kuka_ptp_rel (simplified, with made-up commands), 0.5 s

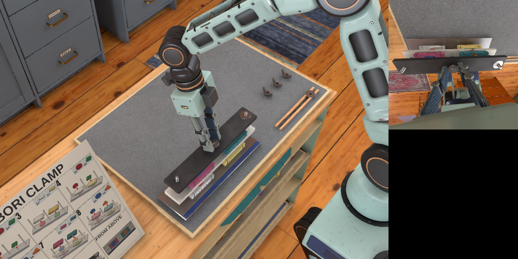R joints 9 31 31 103 -15 68 13, 416 104 156, -30 -8 -95, 26 -97 0, 28. Torso joints 311. Base. Camera -1 648 1064, 40 -47 -79, -75 -66 0

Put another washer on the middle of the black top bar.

PTP_REL {A1 -0.08, A2 0.19, A3 -0.05, A4 0.09, A5 -0.08, A6 -0.26, A7 0.07}
GRIP(38.6)
